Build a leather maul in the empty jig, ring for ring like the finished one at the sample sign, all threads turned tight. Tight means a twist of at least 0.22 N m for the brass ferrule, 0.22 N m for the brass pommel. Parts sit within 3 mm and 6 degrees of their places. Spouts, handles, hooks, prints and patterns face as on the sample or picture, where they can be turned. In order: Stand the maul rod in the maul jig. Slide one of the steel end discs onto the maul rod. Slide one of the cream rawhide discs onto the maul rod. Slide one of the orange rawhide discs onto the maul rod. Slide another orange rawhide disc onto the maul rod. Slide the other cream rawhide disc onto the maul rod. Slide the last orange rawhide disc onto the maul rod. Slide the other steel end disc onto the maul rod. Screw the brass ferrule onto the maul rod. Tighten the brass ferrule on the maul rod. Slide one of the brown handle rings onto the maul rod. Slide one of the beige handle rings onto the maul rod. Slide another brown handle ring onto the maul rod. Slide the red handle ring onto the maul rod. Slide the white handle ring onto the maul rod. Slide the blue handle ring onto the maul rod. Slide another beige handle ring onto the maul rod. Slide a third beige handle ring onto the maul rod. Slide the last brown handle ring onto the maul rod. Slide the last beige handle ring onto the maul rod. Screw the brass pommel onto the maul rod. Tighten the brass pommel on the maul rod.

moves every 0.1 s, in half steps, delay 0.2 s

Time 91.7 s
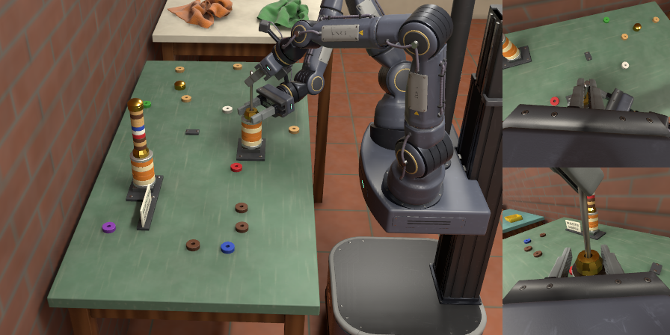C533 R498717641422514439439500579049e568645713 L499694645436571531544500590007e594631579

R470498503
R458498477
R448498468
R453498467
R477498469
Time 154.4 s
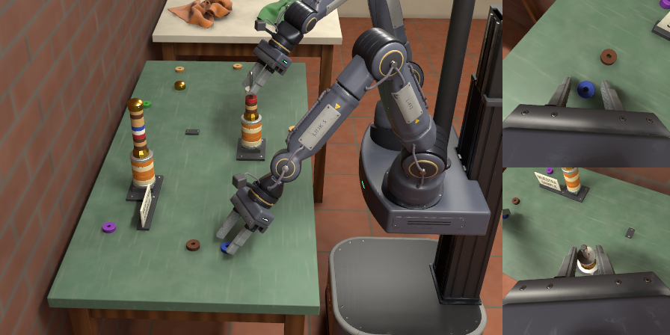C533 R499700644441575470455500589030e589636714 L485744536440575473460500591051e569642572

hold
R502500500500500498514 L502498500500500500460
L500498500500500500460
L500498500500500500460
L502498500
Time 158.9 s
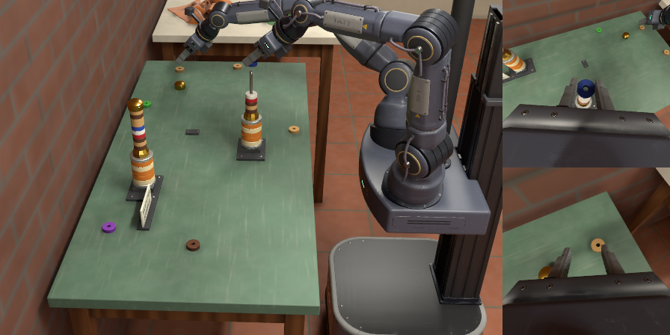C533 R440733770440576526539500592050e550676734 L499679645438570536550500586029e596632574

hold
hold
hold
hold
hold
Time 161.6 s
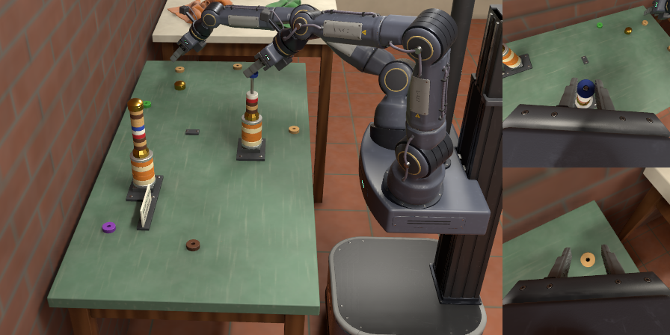C533 R436734776441575529544500590050e545685733 L500686645438569536550500587029e596632574

R502542499 L498548501493500488500
R502540499 L500562498
R504534499 L503554497e494500515
R502524499 L502534499
R502510499 L504516499
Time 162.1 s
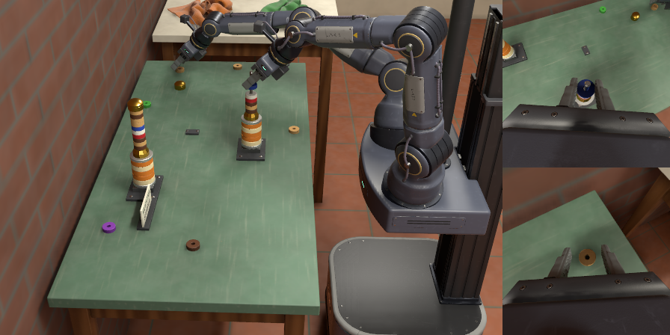C533 R436743776441575529543500590050e544687734 L499697645443575533550500587029e592632578

hold
hold
R502498499500500500460 L500500498500500500516
R500498498500500500460
R500498498500500500460
hold
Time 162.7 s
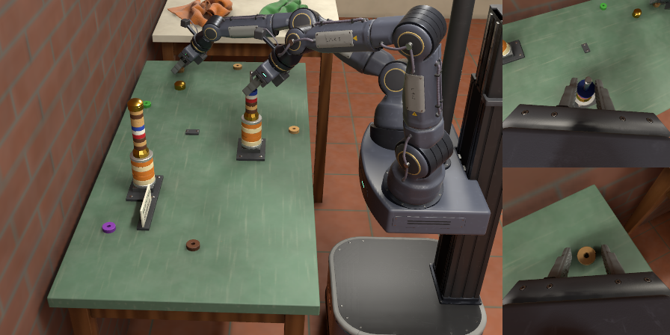C533 R436745776441575529544500590050e544688734 L499700645443575533550500587029e591632579

R503496497500500500460
R503496497500500500469
hold
hold
hold
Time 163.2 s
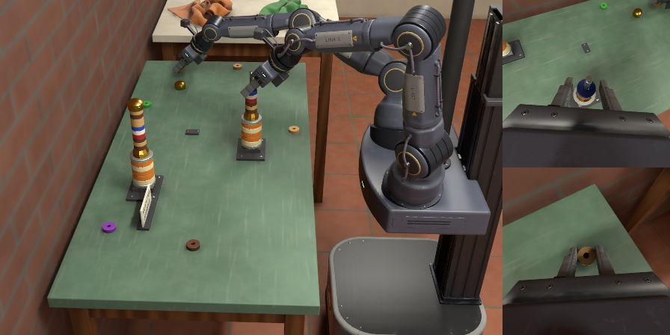C533 R436745776441575529544500590030e544688734 L499700645443575533550500587045e591632579

hold
R503478495 L519496488
R508458485500498500500 L534496473500500500506
R521442456500492502500 L533502442500494500500
R534444430500486502500 L517512418500486500500
R542444414500482502500 L491522405500480500500
R543450410500482500500 L469530403500476500500
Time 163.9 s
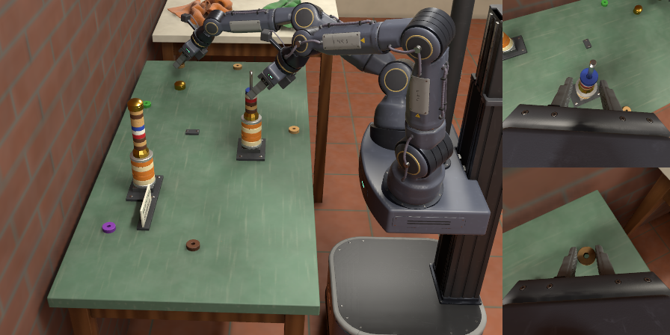C533 R438739773440575527541500591030e547681734 L504700640443575532549500587047e596632574

R541452409500482500500 L460534405500476500500
R541452409500482502500 L460532405500476500500
R543450410500480502500 L460532403500476500500
R543450410500480502500e549452492 L460532403500476500500
R542450407500482500500e548458489 L460532405500476500500
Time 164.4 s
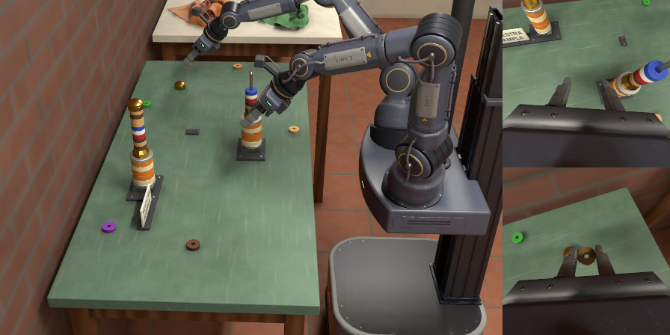C533 R449725750435574518526500596030e561659730 L497707615437575520531500595051e598633570

R543450410500482500500 L460532405500476500500
R543452412498482500500 L462532406500476500500
R544450408498482501500 L460532403498476501500
R544450408500482502500 L460532403498476501500
R543450410500482502500 L460532403500476500500
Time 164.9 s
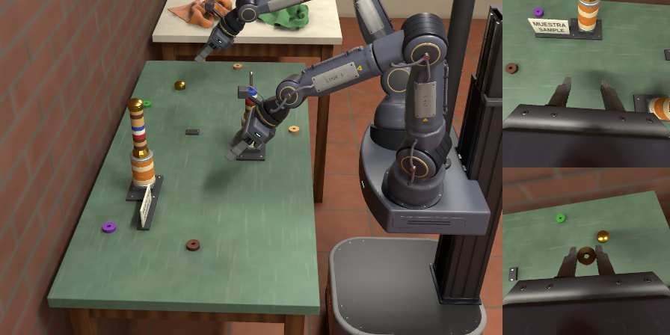C533 R460713726432573506510501599030e575647726 L486716590435576507509499600051e591634572

R544450408500480502500 L460532403500476500500
R543452410500482502500 L462530406500476502500
R543450410500482502500 L462532406500476502500
R543450410500482500500 L462532406500476500500
R543452412500482500500 L463530408500478500500
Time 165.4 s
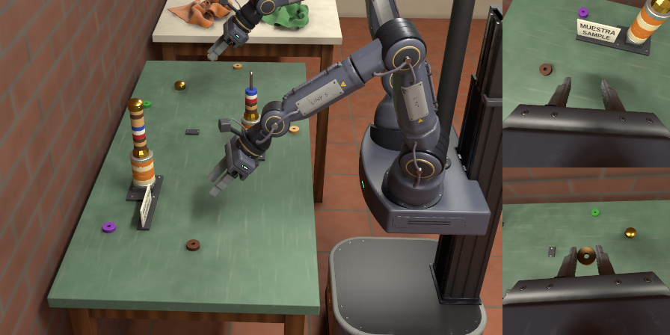C533 R471700702431572495494501600030e586640722 L475725565435576492488500599051e579637572

R545450410500482502500 L465528411500478500500
R545450410500482502500 L474522430500482502500
R543452412500482502500 L483514454500488502500
R543452410500480502500 L491506477
R545454412500480502500 L498500493498498500500
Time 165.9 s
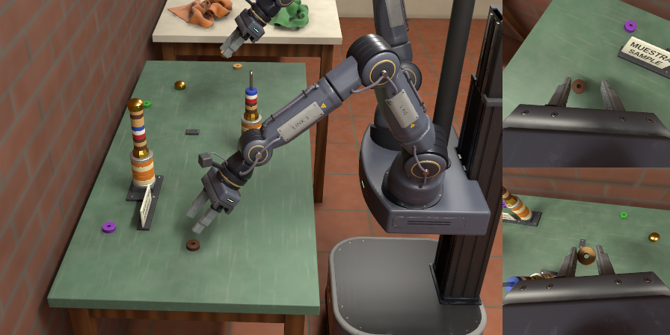C533 R482687679431571484478501597030e594637720 L466734542438576480469499595051e565644569

R548456409500480502500
R546464408500482502500
R542482414500484502500
R537498427500486502500
R526514453
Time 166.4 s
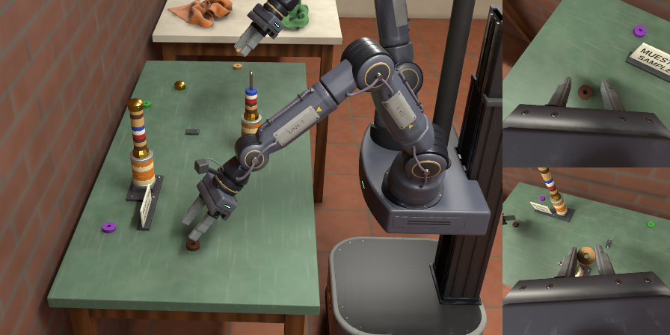C533 R494676655434570472461500592030e596635717 L465734539438575478466500594051e563646569

R514522477500496500500
R506516493
R502506500
hold
hold
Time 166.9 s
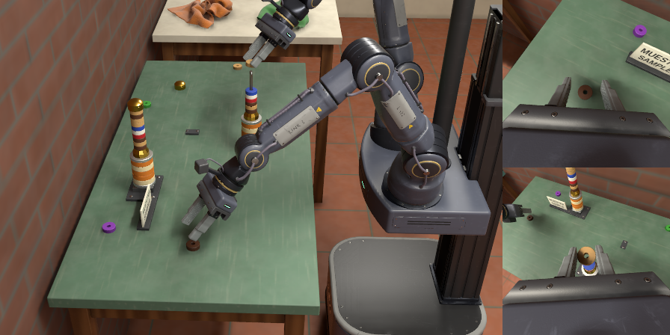C533 R499679643436569468455500589030e595635715 L465734539438575478466500594051e563646569

hold
hold
R501500502 L501498502
R503500505
L501498502
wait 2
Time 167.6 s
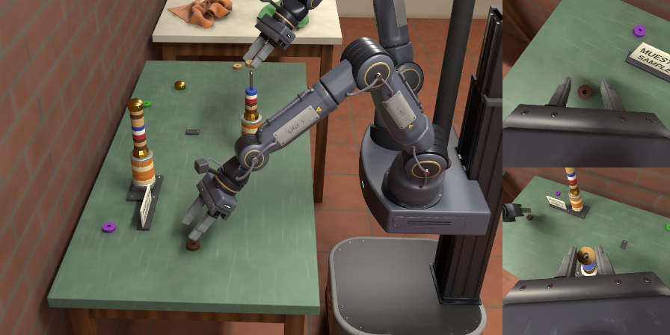C533 R499679644436570468455500589030e595635716 L465734539438575478466500594051e563646570

R500508498
R500516498
R500518498
R504514501
R505512503
R505508505
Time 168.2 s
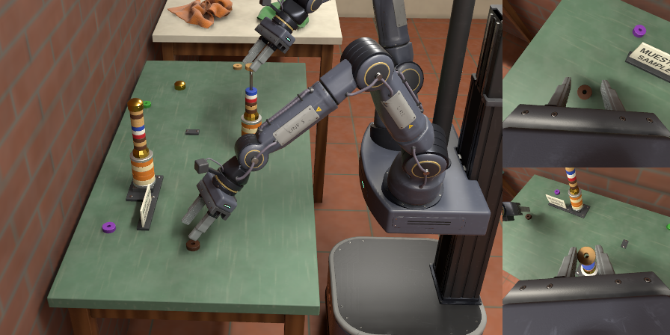C533 R499682643436569468455500589030e594635715 L464734539438575478466500594051e563646570

R505508503
R504508501
R504506501
R502506500
hold
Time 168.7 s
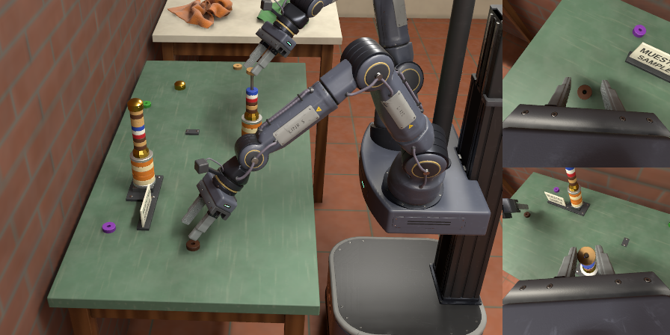C533 R500685644436569468455500589030e595635716 L465734539438575478466500594051e563646570

hold
hold
R500508500502500492500
R498520500506500485500
R496536499505500487500
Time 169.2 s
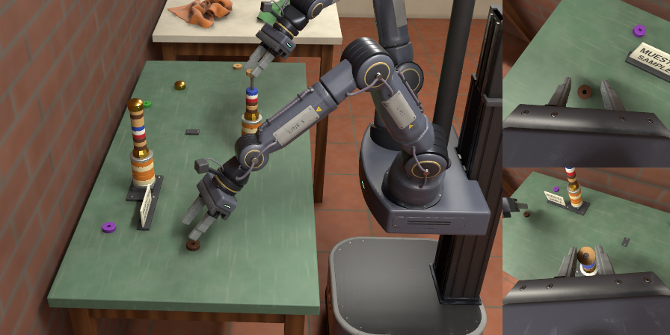C533 R500686644436569468455500589030e595635716 L465734539438575478466500594051e563646570

R500546498503500495500
R502542500
R504528501500500500514
R502514500
hold
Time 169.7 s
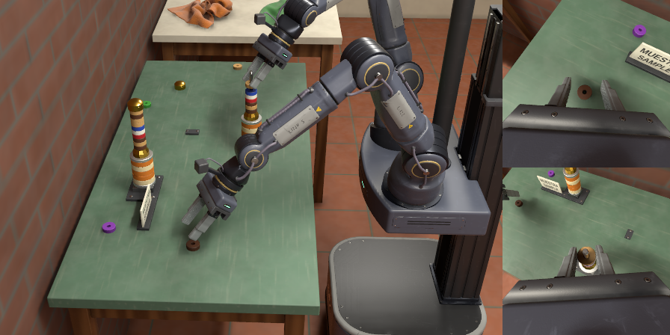C533 R499695643441575470455500589030e589636714 L464734539438575478466500594051e563646570

hold
hold
hold
R522496512
R545498526500500500506
R564518539500496500500
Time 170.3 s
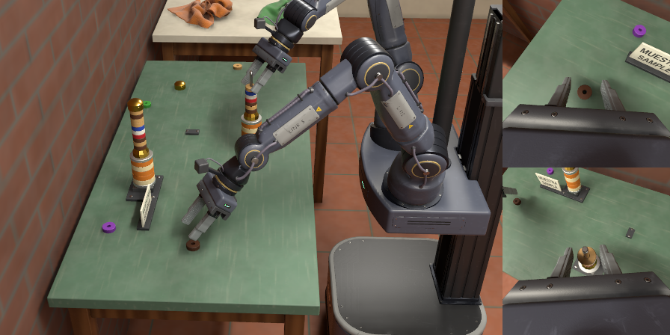C533 R499697643442575470455500589044e589636714 L465734539438575478466500594051e563646570

R570542549500492500500
R565566552500488500500
R558580550500488500500
R554586549500488500500
R554586549500486500500
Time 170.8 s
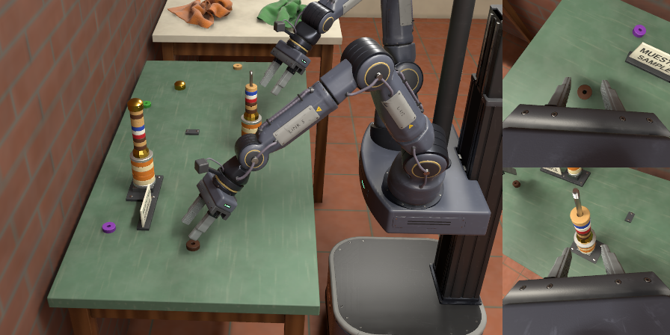C533 R514705653443575467450500587050e604635719 L465734539438575478466500594051e563646570

R550578546500486500500
R544570540500488500500
R539560535502490500500
R532550529502492500500 L502498500
R524534520500494500500
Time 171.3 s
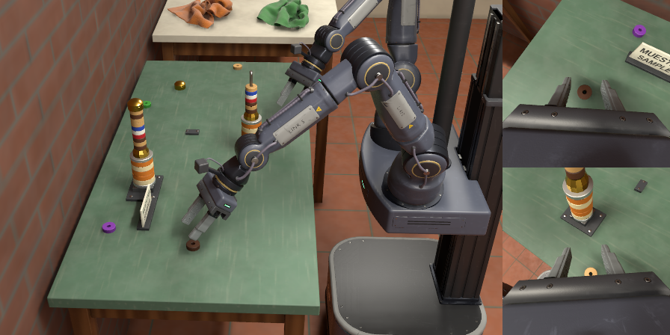C533 R526726665447575460441501581050e611635721 L465734539438575478466500594051e563646570

R512516509
hold
R502498500
hold
hold
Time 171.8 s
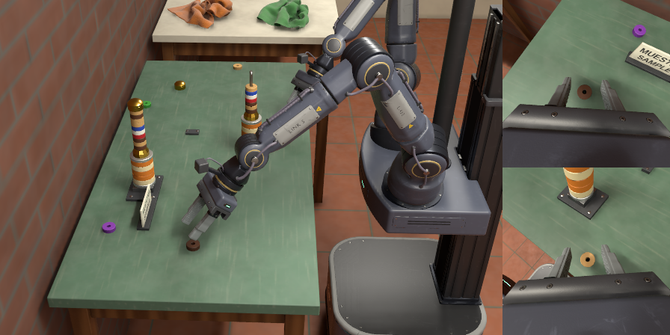C533 R531734669448575459438500578050e609635722 L465734539438575477466500594051e563646570

R502514500
R502530500
R502542500
R502540500502500500500
R504534501
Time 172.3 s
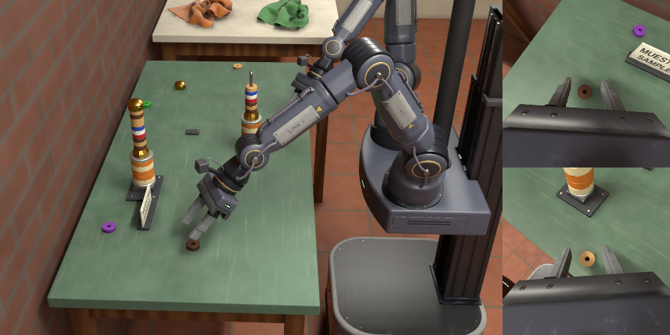C533 R531737669449575459438500578050e606636724 L465734539438575477466500594051e563646570

R502526500
R502514500e479506503
Re493500496
hold
R502500500500500500460
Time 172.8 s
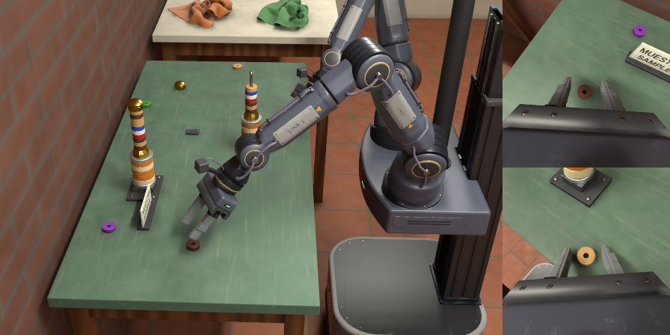C533 R531745669448575459438500578050e595640728 L465734539438575477466500594051e563646570

R502500500500500500460
R502498500500500500460
R502498500
hold
R502500500500500500463
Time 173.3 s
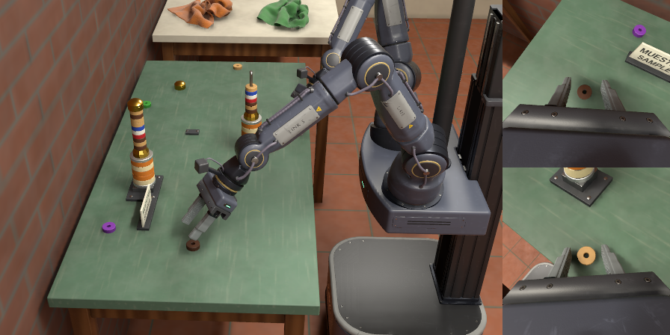C533 R531745669449575459437499578050e595640728 L465734539438575477466500594051e563646570

hold
hold
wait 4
R500478500
R497454497
R488434491500502502500
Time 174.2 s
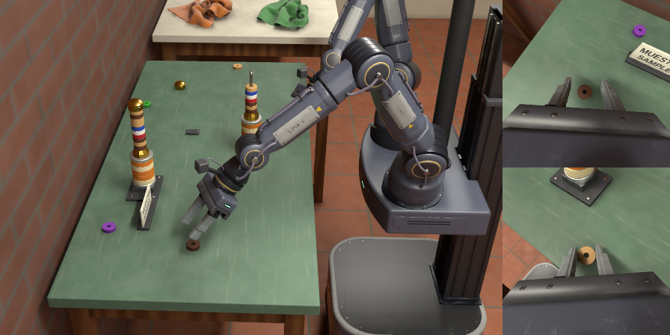C533 R531745669449576459437500578031e595640728 L465734539438575477466500594051e563646570

R482426483498504501500
R476418480498506501500
R470410478498508501500
R467402475497508503500
R468398471497508503500
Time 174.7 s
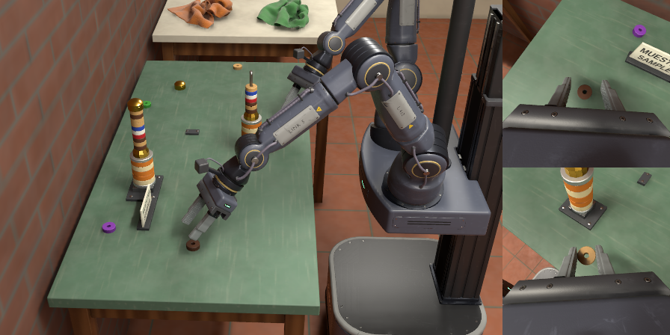C533 R527727666447575460440500580031e610635721 L465734539438575477466500594051e563646570

R468398471499508504500
R466396471499508504500
R466398471497508503500
R466400471497508503500
R462400470497508503500
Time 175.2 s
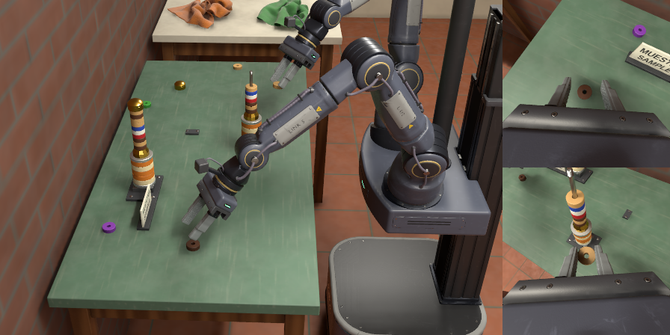C533 R517700659442573463446499584028e615635721 L465734539438575477466500594051e563646570

R457402464497508503500
R451422459497508503500
R444456453497508503500
R445488455499506504500e427502478
R466514473499504504500
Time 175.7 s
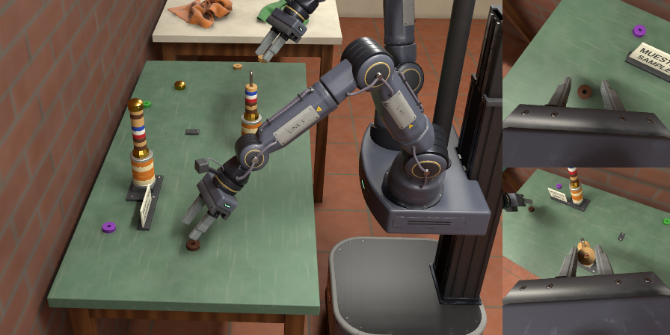C533 R506677649438570466453500588028e606634718 L465734539438575477466500594051e563646570

R486520488
hold
R502504500
hold
hold
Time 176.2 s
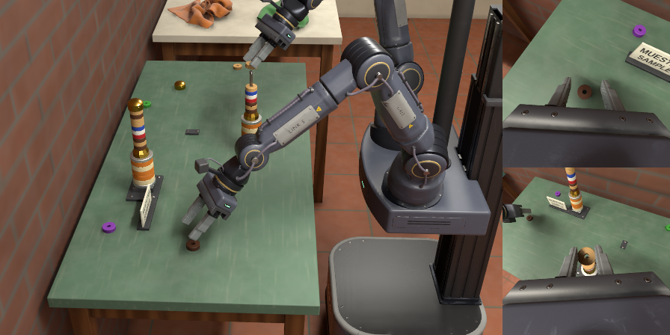C533 R499679644435569467455500589028e596635715 L465734539438575478466500594051e563646570

R502506500504500491500
R502512500508500485500
R502512499505500489500
R502508500
R502508500
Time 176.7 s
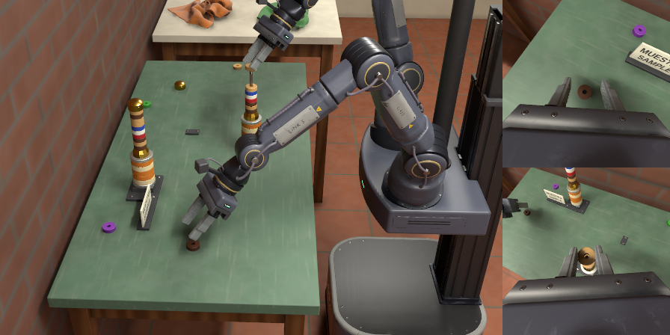C533 R499681644440574470455500589028e593635714 L465734539438576478466500594051e563646570

R501508502
hold
hold
hold
R506500501
R508504502
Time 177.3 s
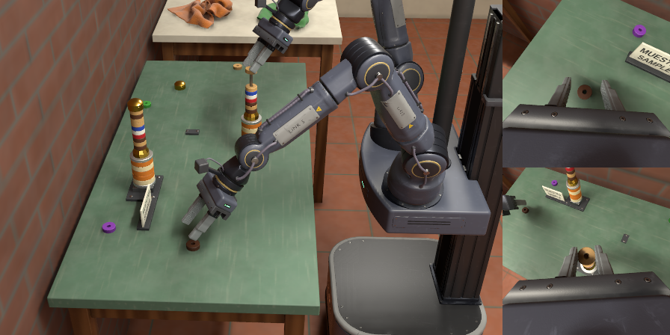C533 R499683644441575470455500589028e592635714 L465734539438575478466500594051e563646570

R505506503
R503506503
R503506503
R504506501
hold
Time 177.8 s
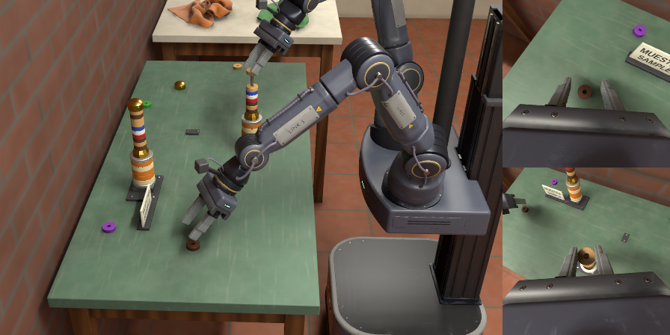C533 R500685644441575470455500589028e593635714 L465734539438575478466500594051e563646570

hold
hold
L502514500
R500502500 L502530500
R498518500503500495500 L502540500
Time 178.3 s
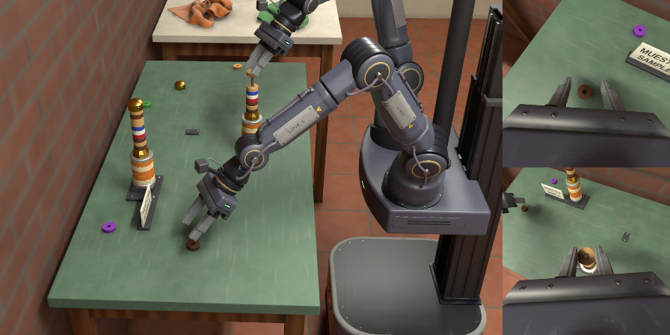C533 R500685644441575470455500589028e593635714 L464735539438575478466500594051e563646570

R496536499504500491500 L501538502
R498538500 L502532500
R501532502502500499500 L502524500
R502516500 L504512501
hold
